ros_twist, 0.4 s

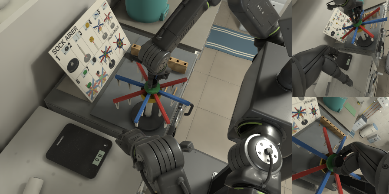R 414 20 266, 2 22 -97, -7 -97 -22, 30, tips 12 16 104, 20 59 106, 5 59 105, -8 35 48, -18 34 43. L 337 305 344, -6 5 -100, -82 57 8, 81, tips 13 10 103, 18 -89 104, 3 -90 105, -11 -90 102, -24 -88 86. Base. Camera 264 512 939, 18 -52 -83, -91 -42 7

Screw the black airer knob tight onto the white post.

right_twist: {linear: {x: 0.001, y: 0.001, z: -0.002}, angular: {x: -0.01, y: 0.02, z: 0.68}}
right_gripper: {position: 0.035}
right_thumb: {thumb_x: -0.004, thumb_y: -0.027, thumb_z: 0.003}
right_index: {index_x: 0.003, index_y: 0.021, index_z: 0.004}
right_middle: {middle_x: 0.000, middle_y: 0.022, middle_z: 0.006}
right_ring: {ring_x: 0.000, ring_y: 0.000, ring_z: 0.000}
right_little: {little_x: 0.000, little_y: 0.000, little_z: 0.000}
left_twist: {linear: {x: 0.000, y: 0.000, z: 0.000}, angular: {x: 0.00, y: 0.00, z: 0.00}}
left_gripper: {position: 0.081}
left_thumb: {thumb_x: 0.000, thumb_y: 0.000, thumb_z: 0.000}
left_index: {index_x: 0.000, index_y: 0.000, index_z: 0.000}
left_middle: {middle_x: 0.000, middle_y: 0.000, middle_z: 0.000}
left_ring: {ring_x: 0.000, ring_y: 0.000, ring_z: 0.000}
left_little: {little_x: 0.000, little_y: 0.000, little_z: 0.000}
cmd_vel: {linear: {x: 0.000, y: 0.000}, angular: {z: 0.000}}
